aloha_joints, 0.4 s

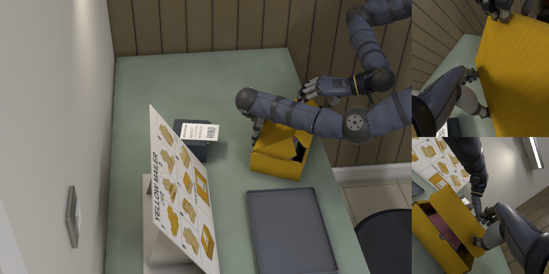R joints 60 11 -100 113 -13 -99 83, 474 63 957, 56 -7 -83, 81 25 53, 41, tips 16 19 125, 21 74 125, 4 74 126, -13 75 122, -27 77 109. L joints 57 13 -48 44 82 -77 -79, 621 84 858, 0 -1 -100, 7 100 -1, 90, tips 15 5 124, 21 -100 125, 4 -100 125, -12 -100 122, -27 -96 107. Torso joints 754. Base. Camera 480 1451 2017, 17 -74 -65, -98 -21 -1
[0.989, 0.221, -0.846, 0.763, 1.431, -1.342, -1.385, 0.94, 0.015, 0.005, 0.124, 0.021, -0.100, 0.125, 0.004, -0.100, 0.125, -0.012, -0.100, 0.122, -0.027, -0.096, 0.107, 1.048, 0.185, -1.753, 1.976, -0.220, -1.725, 1.452, 0.42, 0.016, 0.019, 0.125, 0.021, 0.074, 0.125, 0.004, 0.074, 0.126, -0.013, 0.075, 0.122, -0.027, 0.077, 0.109, 0.754, 0.000, 0.000, 0.000]

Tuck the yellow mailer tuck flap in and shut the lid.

[0.990, 0.221, -0.846, 0.762, 1.431, -1.343, -1.385, 0.95, 0.015, 0.006, 0.125, 0.021, -0.100, 0.125, 0.004, -0.099, 0.125, -0.012, -0.100, 0.122, -0.028, -0.099, 0.105, 1.059, 0.233, -1.585, 1.914, 0.117, -1.565, 1.389, 0.31, 0.014, 0.020, 0.124, 0.021, 0.074, 0.125, 0.004, 0.074, 0.126, -0.013, 0.075, 0.122, -0.027, 0.077, 0.109, 0.754, 0.000, 0.000, 0.000]
